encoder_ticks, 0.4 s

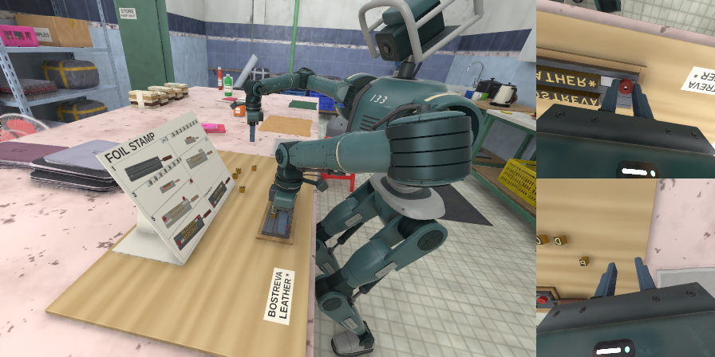R joints 102 62 -105 103 -86 85 40, 452 -321 119, 0 0 -100, 0 -100 0, 32. L joints 108 49 -124 122 -91 66 -128, 372 199 53, 0 -1 -100, 31 95 0, 24. Torso joints 298. Base. Camera 478 714 480, -9 -87 -48, -100 7 6
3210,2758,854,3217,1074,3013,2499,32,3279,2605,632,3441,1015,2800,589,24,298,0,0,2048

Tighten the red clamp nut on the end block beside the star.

3206,2758,852,3217,1072,3007,2499,32,3270,2605,635,3440,1006,2799,185,15,302,0,0,2048
